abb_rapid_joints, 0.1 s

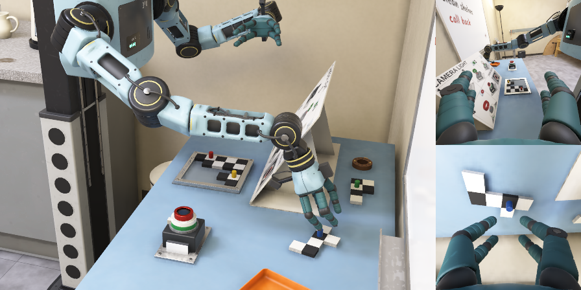R joints 61 23 -46 41 45 -59 -80, 719 -302 867, 49 0 -87, 0 100 0, 36, tips 18 -26 131, 19 26 131, -19 26 131, -19 -26 131. L joints 0 42 22 105 129 -95 19, 394 262 1094, 8 -99 -11, -99 -6 -11, 112, tips 19 66 131, 19 -66 131, -19 -66 131, -19 66 131. Torso joints 712. Base. Camera 820 -1391 1568, -28 85 -44, 95 32 1
T_ROB_R: MoveAbsJ [60.5,22.9,-45.9,41.0,44.8,-59.2,-80.4], vmax, fine, tool0;
T_ROB_R: g_MoveTo 36.2;
T_ROB_R: Set_thumb [18.5,-26.3,131.4];
T_ROB_R: Set_index [18.6,26.2,131.0];
T_ROB_R: Set_middle [-18.6,25.6,131.1];
T_ROB_R: Set_ring [-18.6,-25.9,130.9];
T_ROB_L: MoveAbsJ [-0.2,42.3,22.5,104.9,129.0,-94.6,19.2], vmax, fine, tool0;
T_ROB_L: g_MoveTo 111.7;
T_ROB_L: Set_thumb [18.6,66.1,131.0];
T_ROB_L: Set_index [18.6,-66.2,131.0];
T_ROB_L: Set_middle [-18.6,-66.2,131.0];
T_ROB_L: Set_ring [-18.6,66.1,131.0];
Set_torso [712.3];
Set_base [0.0,0.0,0.0];

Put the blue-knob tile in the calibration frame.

T_ROB_R: MoveAbsJ [60.1,23.3,-45.9,42.2,44.6,-59.5,-79.8], vmax, fine, tool0;
T_ROB_R: g_MoveTo 36.4;
T_ROB_R: Set_thumb [18.5,-26.2,131.4];
T_ROB_R: Set_index [18.6,27.0,131.0];
T_ROB_R: Set_middle [-18.6,25.4,131.0];
T_ROB_R: Set_ring [-18.6,-25.4,130.7];
